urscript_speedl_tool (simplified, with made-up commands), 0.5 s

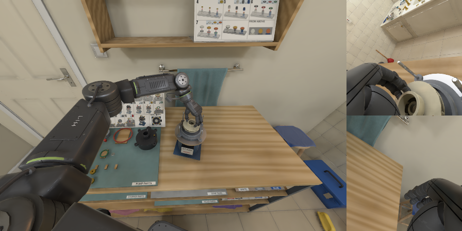R 477 228 146, 0 100 0, 31 0 95, 81, tips 13 -10 103, 18 89 104, 3 90 105, -11 90 102, -24 88 86. L 89 403 397, 0 100 0, -76 0 65, 34, tips 14 -16 105, 20 -63 106, 5 -63 105, -8 -36 47, -18 -35 43. Base. Head 18 42. Camera 610, 0 67 74, 100 0 0

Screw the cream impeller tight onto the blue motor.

right: speedl(in_tool([0.000, 0.000, 0.000, 0.00, 0.00, 0.00]), a=5)
right: rq_move(0)
right: set_thumb([0.000, 0.000, 0.000])
right: set_index([0.000, 0.000, 0.000])
right: set_middle([0.000, 0.000, 0.000])
right: set_ring([0.000, 0.000, 0.000])
right: set_little([0.000, 0.000, 0.000])
left: speedl(in_tool([0.001, -0.001, 0.000, 0.00, 0.00, 0.01]), a=5)
left: rq_move(196)
left: set_thumb([0.000, -0.002, 0.000])
left: set_index([0.000, 0.000, 0.000])
left: set_middle([0.000, -0.002, 0.000])
left: set_ring([0.000, 0.000, 0.000])
left: set_little([0.000, 0.000, 0.000])
set_base([0.000, 0.000, 0.000])
set_head([0.00, 0.00])
